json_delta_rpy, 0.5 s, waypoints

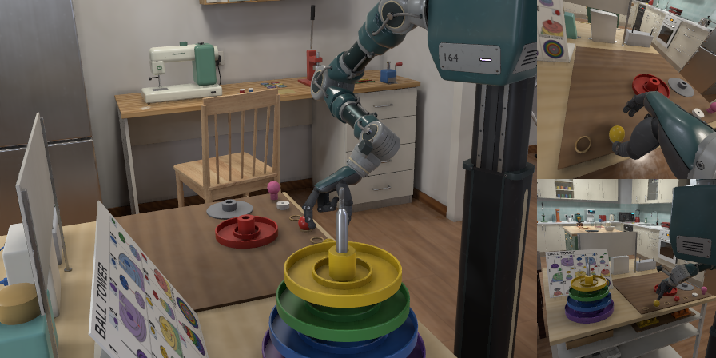R 291 -200 80, 32 21 -92, 53 -85 -1, 59, tips 15 10 125, 23 84 125, 6 84 126, -10 41 66, -22 39 60. Base. Camera 1191 637 616, -62 -71 -33, -74 67 -5

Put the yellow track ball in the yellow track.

{"arm": {"position": {"x": 2.5, "y": 3.2, "z": -24.0}, "rotation": {"roll": 0.5, "pitch": 0.5, "yaw": -0.6}, "grip": 0.54, "thumb": {"thumb_x": 0.0, "thumb_y": 4.5, "thumb_z": 0.0}, "index": {"index_x": 0.0, "index_y": -4.5, "index_z": 0.0}, "middle": {"middle_x": 0.0, "middle_y": -4.5, "middle_z": 0.0}, "ring": {"ring_x": 0.0, "ring_y": 0.0, "ring_z": 0.1}, "little": {"little_x": 0.1, "little_y": 0.0, "little_z": 0.1}}, "base": {"forward": 0.1, "left": 0.1, "turn_left": 0.0}}
